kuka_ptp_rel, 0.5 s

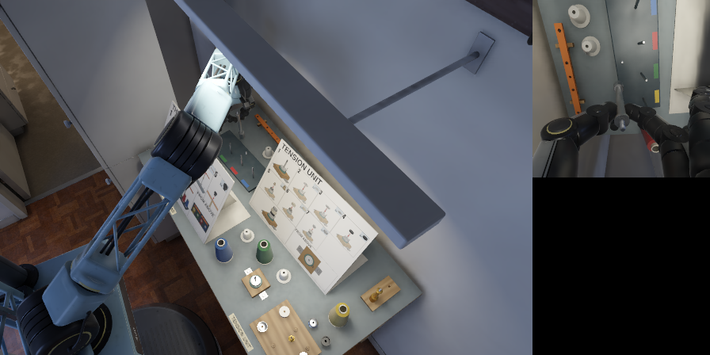R joints -13 55 48 70 -40 71 -119, 713 508 1004, 1 1 -100, -100 0 -1, 4, tips 0 -16 175, 30 102 174, 0 12 178, -30 102 174. Torso joints 490. Base. Camera 419 -375 1982, 23 51 -83, 90 -44 -2

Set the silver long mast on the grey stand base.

PTP_REL {A1 0.08, A2 0.33, A3 0.01, A4 -0.02, A5 -0.10, A6 0.05, A7 -0.98}
GRIP(0.0)
SET_index({index_x 0.0, index_y -0.9, index_z 1.4})
SET_middle({middle_x 0.0, middle_y -1.5, middle_z -0.8})
SET_ring({ring_x 0.0, ring_y -1.0, ring_z 1.4})
